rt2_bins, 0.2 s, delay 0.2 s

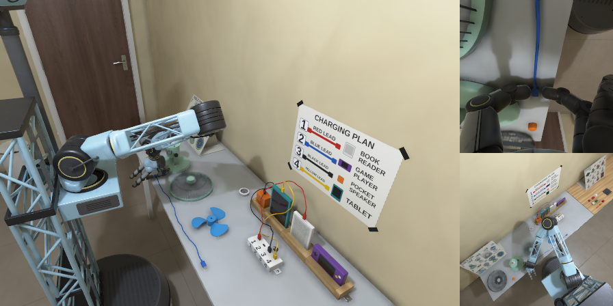R 358 319 4, -1 31 -95, -100 -4 0, 18, tips 0 -22 157, 30 123 159, 0 19 159, -30 125 157. Base. Camera 206 -1011 940, 36 78 -52, 91 -41 2

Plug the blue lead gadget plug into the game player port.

0 129 129 129 128 131 128 197 128 128 128 128 128 128 128 128 128 128 128 128 128 128 128
